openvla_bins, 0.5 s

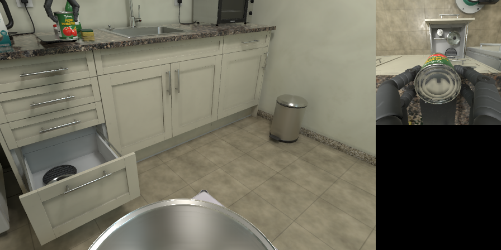R -529 -456 995, -1 88 48, -79 29 -55, 60, tips 19 -39 146, 18 37 146, -18 35 146, -18 -37 146. Camera 1119, 1 -88 -48

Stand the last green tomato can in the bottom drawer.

107 138 109 129 128 128 92 128 128 128 128 128 128 128 128 128 128 128 128
